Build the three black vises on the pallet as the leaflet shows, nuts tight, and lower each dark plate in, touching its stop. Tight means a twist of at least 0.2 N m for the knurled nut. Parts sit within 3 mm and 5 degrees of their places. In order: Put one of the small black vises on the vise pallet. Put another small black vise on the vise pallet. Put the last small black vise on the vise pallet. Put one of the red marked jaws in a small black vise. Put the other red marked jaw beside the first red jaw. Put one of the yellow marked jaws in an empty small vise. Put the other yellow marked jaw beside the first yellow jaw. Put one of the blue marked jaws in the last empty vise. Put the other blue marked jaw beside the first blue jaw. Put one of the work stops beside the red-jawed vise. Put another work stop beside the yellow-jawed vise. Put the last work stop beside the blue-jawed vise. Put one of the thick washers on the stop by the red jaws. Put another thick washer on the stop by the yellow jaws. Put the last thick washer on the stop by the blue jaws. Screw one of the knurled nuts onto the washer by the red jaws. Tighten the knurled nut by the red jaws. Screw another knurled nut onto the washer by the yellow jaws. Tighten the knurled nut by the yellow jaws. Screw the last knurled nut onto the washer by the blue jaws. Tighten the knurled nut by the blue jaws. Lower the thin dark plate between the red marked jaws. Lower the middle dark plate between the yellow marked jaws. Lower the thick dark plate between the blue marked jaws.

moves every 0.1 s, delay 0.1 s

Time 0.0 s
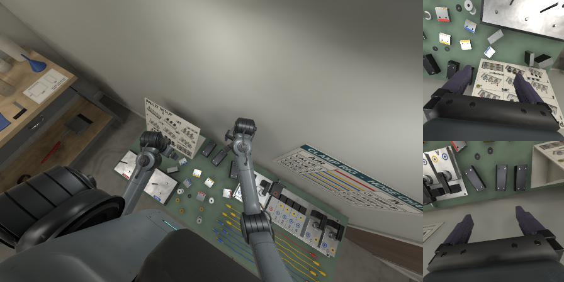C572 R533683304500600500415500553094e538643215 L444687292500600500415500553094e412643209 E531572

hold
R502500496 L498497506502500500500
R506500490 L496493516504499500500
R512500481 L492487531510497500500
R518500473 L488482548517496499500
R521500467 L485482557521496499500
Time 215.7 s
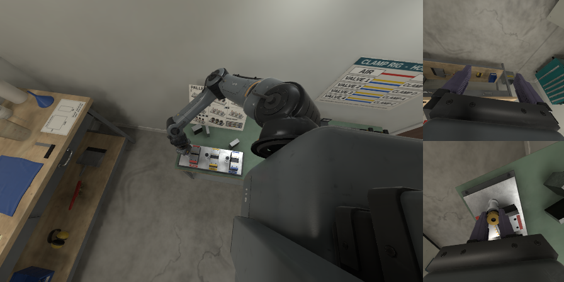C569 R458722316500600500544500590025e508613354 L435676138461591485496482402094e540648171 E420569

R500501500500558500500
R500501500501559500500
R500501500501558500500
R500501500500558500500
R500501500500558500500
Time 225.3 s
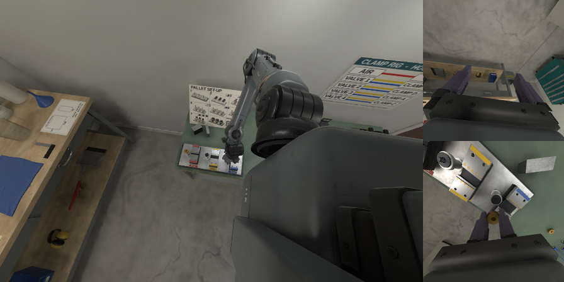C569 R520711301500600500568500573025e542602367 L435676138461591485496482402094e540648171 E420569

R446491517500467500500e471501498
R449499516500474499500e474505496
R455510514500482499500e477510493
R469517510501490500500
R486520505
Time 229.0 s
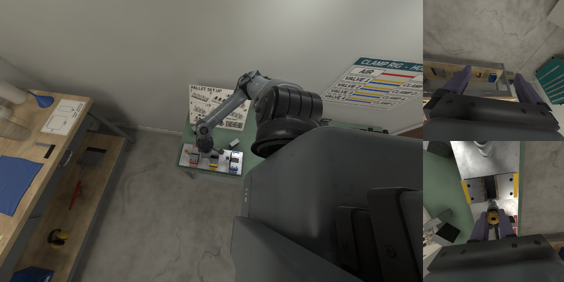C569 R491720311500600500468500405025e543618357 L435676138461591485496482402094e540648172 E420569

R500501500500558500500
R500502500500554500514
R500502500500533500508
R500502500500512500500
hold
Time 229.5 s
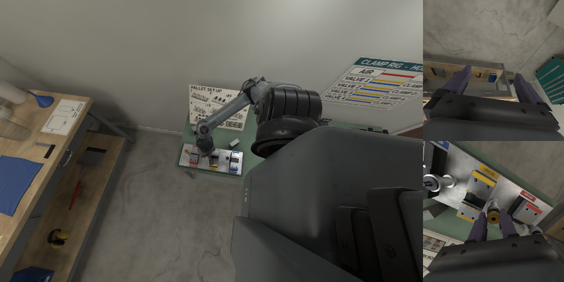C569 R491721310500600500412500452038e547622353 L435676138461591485496482402094e540648172 E420569

hold
hold
R500499500500495500500
R500499500500475500500
R500500500500454500500
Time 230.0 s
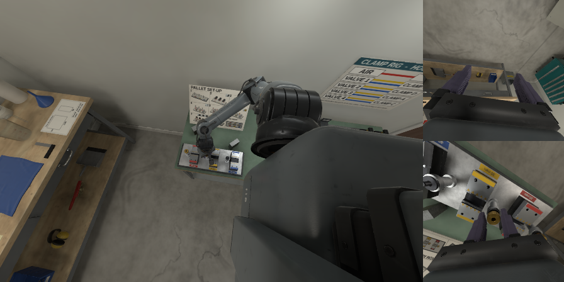C569 R491720310500600500421500438033e546621354 L435676138461591485496482402094e540648172 E420569

R499500500500445500500
R500500500500443500500
R500500500500443500500
R500500500500443500500
R500500500500443500500e487492507
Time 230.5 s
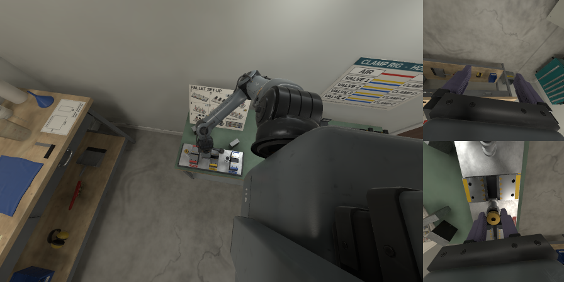C569 R491721310500600500518500402033e541617358 L435676138461591485496482402094e540648171 E420569

R500500500500443500500
R500499500500443500500
R500500500500443500500
R500500500500443500500
R500500500500443500500
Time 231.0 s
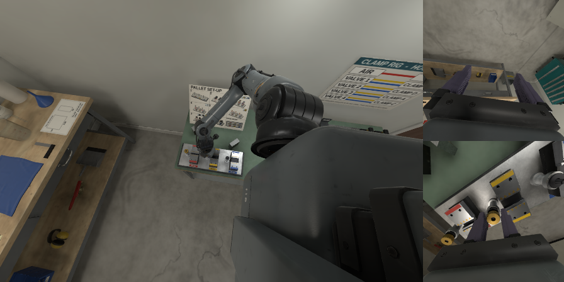C569 R491720311500600500592500461033e536614360 L435676138461591485496482402094e540648171 E420569

R500500500500443500500
R500500500500443500500
R500500500500443500500
R500500500500443500500
R500500500500442500500
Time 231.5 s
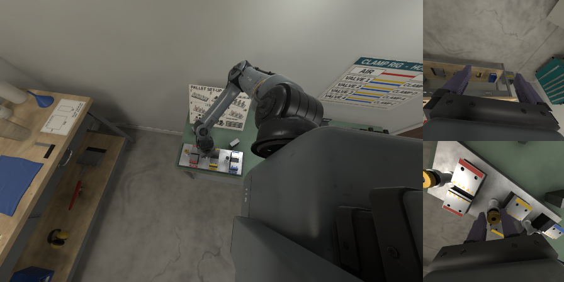C569 R491720310500600500569500572033e531610362 L435676138461591485496482402094e540648171 E420569

R500500500500442500500e489493502
R500500500500443500500
R500500500500443500500
R501500500500443500500
R500500500500448500467
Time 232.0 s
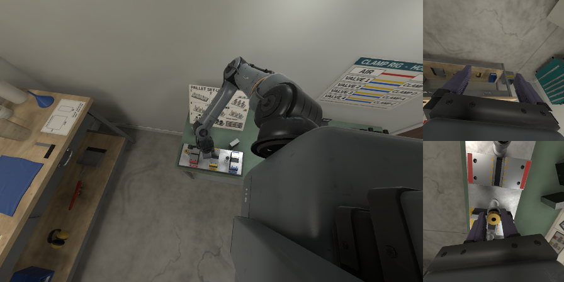C569 R491720310500600500466500594033e526607363 L435676138461591485496482402094e540648171 E420569

R499500501500468500500
R500500500500489500500
R501500500
hold
hold
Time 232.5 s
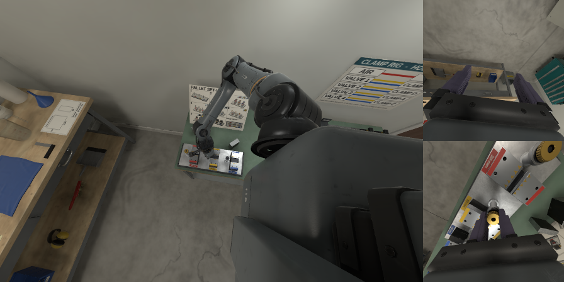C569 R491720311500600500441500581026e525607363 L435676138461591485496482402094e540648171 E420569

R500500500500504500500
R500500500500524500500
R500500500500546500500
R500500500500556500500
R500500500500557500500
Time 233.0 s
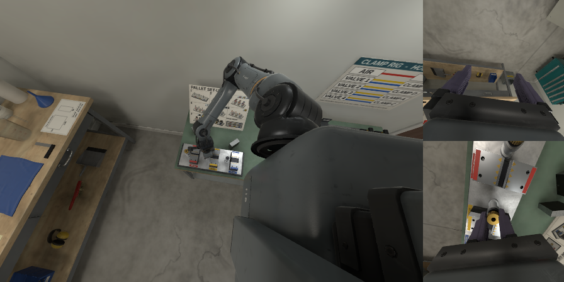C569 R491720311500600500495500600026e527608363 L435676138461591485496482402094e540648171 E420569

R500500500500557500500
R500500499500557500500
R500500499500558500500e505503499
R500500499500558500500
R500500499500557500500
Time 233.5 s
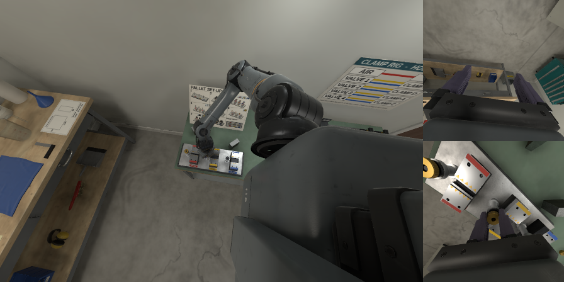C569 R491721311500600500581500558026e531610362 L435676138461591485496482402094e540648171 E420569

R500500499500557500500
R500500499500557500500
R500500499500557500500
R500500499500557500500
R500500499500557500500
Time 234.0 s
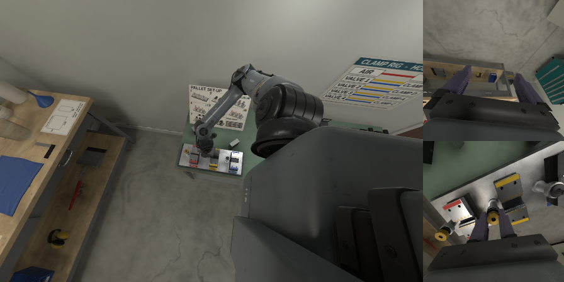C569 R491721311500600500583500445026e536614360 L435676138461591485496482402094e540648171 E420569

R500500499500557500500
R500500499500557500500
R500500499500557500500e507506496
R500500499500557500500
R500500500500557500500
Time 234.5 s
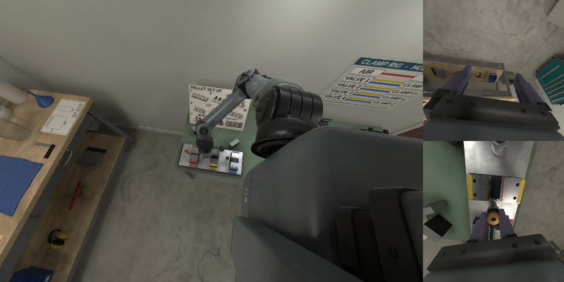C569 R491721311500600500488500401026e542618357 L435676138461591485496482402094e540648171 E420569

R500500500500557500500
R500500500500557500500
R500500500500553500500
R500500500500533500500
hold
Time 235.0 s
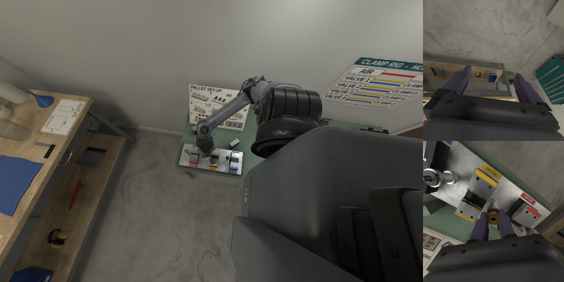C569 R491720311500600500413500451026e548622354 L435676138461591485496482402094e540648171 E420569

hold
R500500500500500500500
R500500500500500500514
R500500500500500500508
hold
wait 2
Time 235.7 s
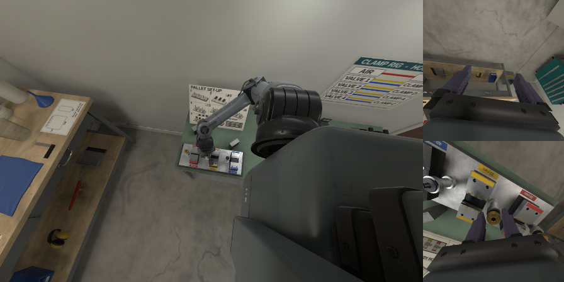C569 R491720310500600500412500452040e548622353 L435676138461591485496482402094e540648171 E420569

hold
R500500500500496500500
R500500500500476500500
R500500500500454500500
R499500500500444500500e485490509
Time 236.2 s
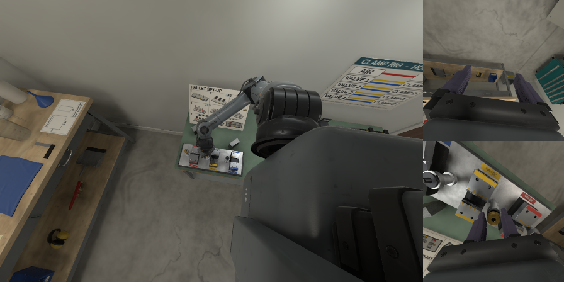C569 R491721310500600500428500431034e545620355 L435676138461591485496482402094e540648171 E420569

R500500500500443500500
R500499501500443500500
R500500500500443500500
R500500500500443500500
R500500500500443500500
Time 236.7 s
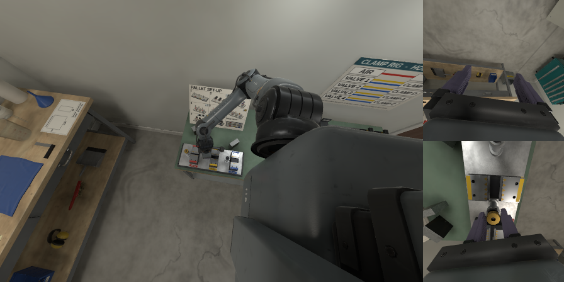C569 R491721310500600500518500402034e540617358 L435676138461591485496482402094e540648171 E420569

R500500500500443500500
R500500500500443500500
R500500500500443500500
R500500500500443500500
R500499500500443500500
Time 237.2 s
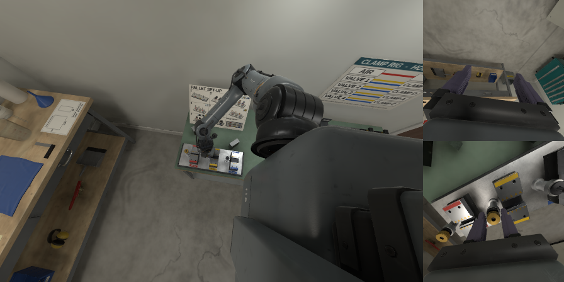C569 R491721311500600500598500482034e534613361 L435676138461591485496482402094e540648171 E420569

R500499500500443500500
R500500499500443500500e489493503
R500500499500443500500
R499500501500443500500
R500500500500443500500
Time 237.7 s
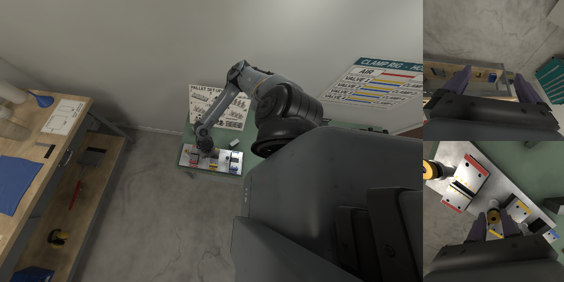C569 R491721310500600500561500579034e529610362 L435676138461591485496482402094e540648172 E420569

R500500500500442500500
R500500500499443500500
R500500500499443500500
R500500500500447500466
R500500500500467500500
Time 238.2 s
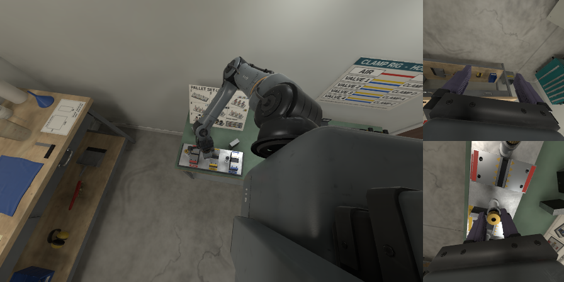C569 R491721311500600500457500590034e525607363 L435676138461591485496482402094e540648172 E420569

hold
hold
hold
hold
R501500500500504500500
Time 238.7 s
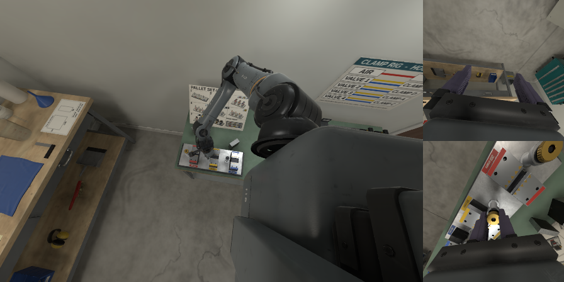C569 R491721310500600500441500581026e525607363 L435676138461591485496482402094e540648172 E420569

R501500500500524500500
R500500500500546500500
R501500500500556500500
R501500500500557500500
R501500500500557500500e504503499
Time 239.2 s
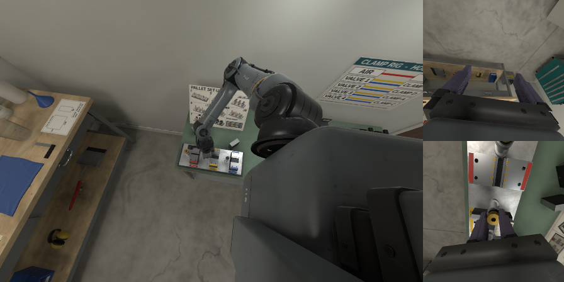C569 R491721311500600500496500600026e528608363 L435676138461591485496482402094e540648172 E420569

R501500499500557499500
R501500499500557499500
R500500499500557500500
R500500499500557500500
R500500499500557500500
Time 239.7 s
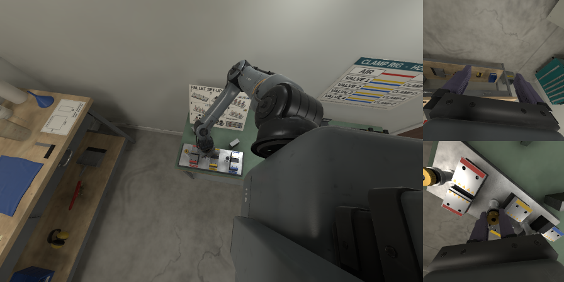C569 R491721311500600500592500540026e532611362 L435676138461591485496482402094e540648171 E420569

R500500499500557500500
R500500499500558500500
R500500499500558500500
R500500499500557500500
R500500499500557500500
